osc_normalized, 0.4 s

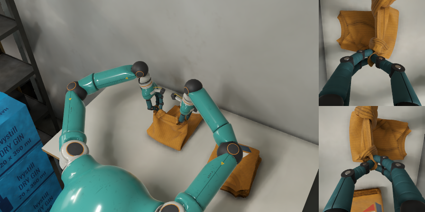R 571 52 142, 7 25 -97, 99 13 10, 0, tips 0 -2 144, 12 9 148, -12 11 144. L 562 193 143, 15 -22 -96, -99 -12 -12, 0, tips 0 5 144, 12 -6 147, -12 -12 145. Camera -362 -589 1327, 55 46 -70, 60 -80 -5

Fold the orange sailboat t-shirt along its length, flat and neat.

[0.201, 0.014, -0.135, 0.010, -0.028, 0.001, 1.00, 0.000, 0.000, 0.000, 0.000, 0.000, 0.000, 0.000, 0.000, 0.000, 0.196, 0.015, -0.137, 0.003, -0.026, -0.003, 1.00, 0.000, 0.000, 0.000, 0.000, 0.000, 0.000, 0.000, 0.000, 0.000]
